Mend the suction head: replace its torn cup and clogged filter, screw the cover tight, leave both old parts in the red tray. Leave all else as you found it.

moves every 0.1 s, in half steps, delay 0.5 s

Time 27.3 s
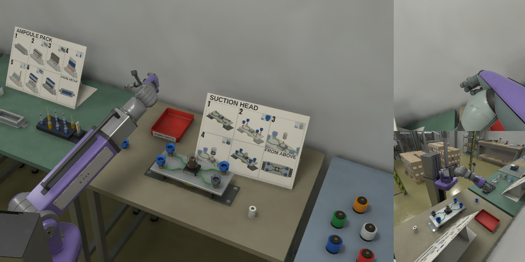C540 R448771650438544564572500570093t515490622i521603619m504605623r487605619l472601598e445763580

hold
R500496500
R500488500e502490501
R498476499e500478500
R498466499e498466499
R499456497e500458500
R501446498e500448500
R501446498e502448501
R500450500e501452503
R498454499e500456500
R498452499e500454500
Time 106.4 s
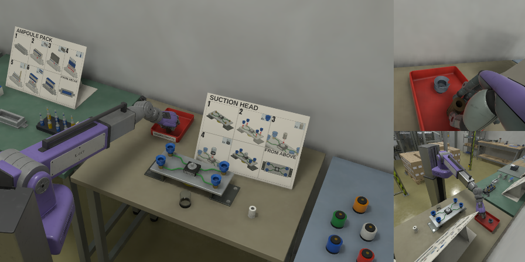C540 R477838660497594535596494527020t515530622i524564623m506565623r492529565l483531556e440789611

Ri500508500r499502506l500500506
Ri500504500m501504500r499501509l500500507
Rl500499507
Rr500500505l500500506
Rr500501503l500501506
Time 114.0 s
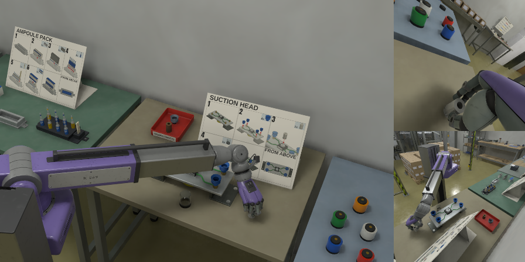C540 R560839541500600500551500414021t516529622i524565623m507565623r491531578l482533570e519785555

R499470502t501509498i500496499m500495498r500499496l501499496
R494444503t501510497m500494498r500499496l502500496
R487418507500498500500i499495499r500499496
R475406516500496500500m499493498r500499496l501500496
R461402529500494500500t500510497r500499496l500499496
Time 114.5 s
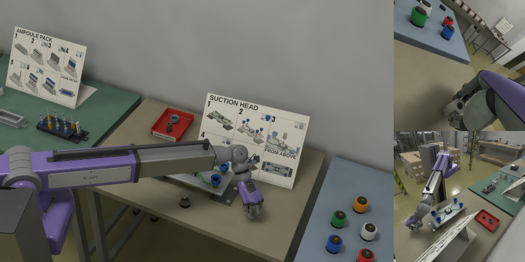C540 R560839541500600500551500414020t515529622i523564623m506564623r491531577l482532568e519785555

R445414543500490500500t501512496i499494499m499492497r500499496l500499496
R430428553500488500500t501514496r500499496l500500497
R419446561500486500500m500492497r500500496
R415460563499486502500r500500496
R413466569499484502500
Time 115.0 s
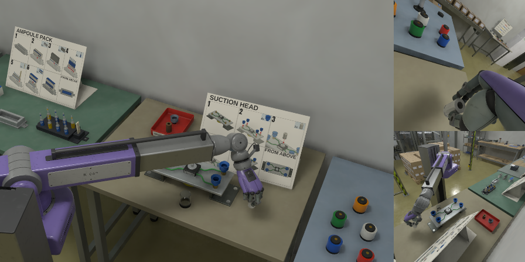C540 R559826542500600500552500414019t516530622i524564623m507564623r492530572l484532563e517771556

R413470569500484500500
R410470569502484501500
R411468568502484501500t500513496r500501497l501500500
R412474566501484503500
R410480569499484502500
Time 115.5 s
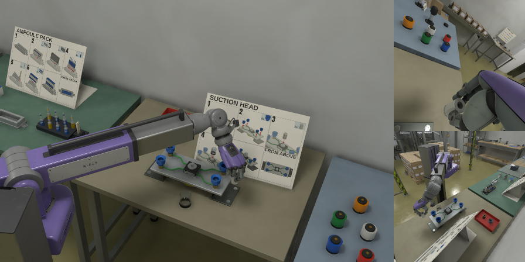C540 R540806556500600500561499421018t516531622i524564623m506563623r492529566l483531557e497757565

R421506562500486500500
R438542546502488501500
R461562529
R481556515
R493536505
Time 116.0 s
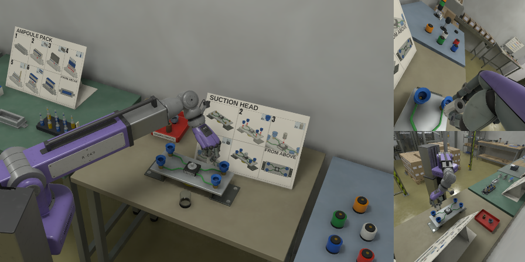C540 R518799573500600500572500430018t515531622i524564623m506563623r492529564l483531556e474751576

R500516500
R501502498500498500500
hold
R498498499
R498502499
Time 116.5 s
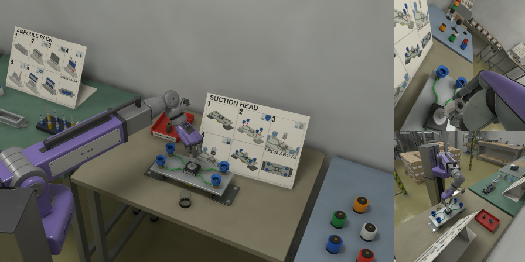C540 R504808584500600500577500436018t515531622i524564623m506563623r492529564l483531556e461758582

R498510499
R498518499
R498522499
R498520499
R498518499
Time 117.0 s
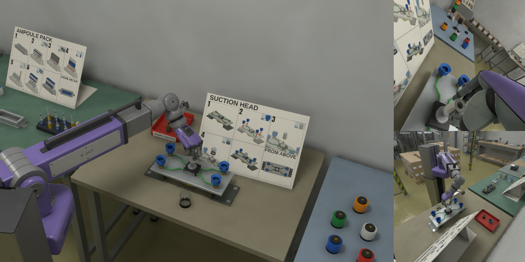C540 R504810584500600500578500437018t515531622i524564623m506563623r492529564l483531556e461760582

R498518499
hold
R500504500
hold
hold
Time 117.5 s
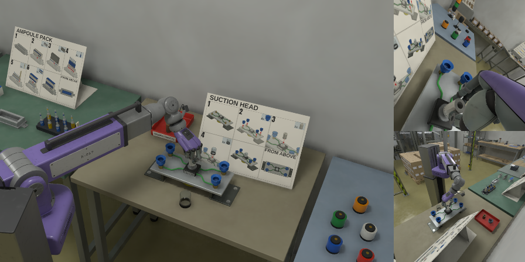C540 R504814584500600500578500437018t515531622i524564623m506563623r492529564l483531556e461764582

Rt500509497i499495499m500494498r500500499
Rt500503499i500498500m500498499
Rt500499500i500501500m500501500r499500500l499500500
Rr499500500l499500500
Ri500501500m500501500r500500499l501500500
Rt500499500i500502500m500501500r501500500l501500500
Rt500497500i500504500m500503500
Rt500493500i500508500m500508500r500500503l500500502
Rt500491500i500509500m500510500r499501506l500500508
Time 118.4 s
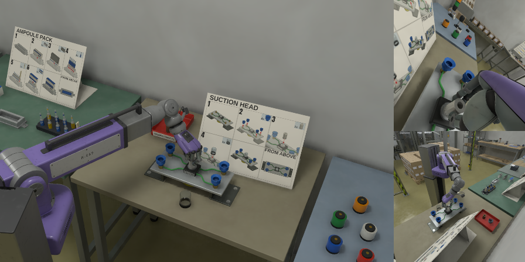C540 R504817584500600500578500437021t515529622i524565623m506564623r492529564l483531556e461766582

Rt500494500i500506500l500499509
Rm501503500l499501507
Rr500501503l500500503
Rr500501503l500501502
Rr500501503l500501502
Rr499501503l500501502
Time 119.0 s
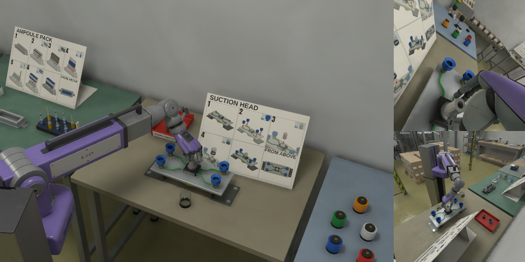C540 R504817584500600500578500437035t515523622i524573623m506572623r492529567l483531559e461766582

Rr499501503l500501502
Rl500501504
hold
Rr500500501l500500503
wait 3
R499500497
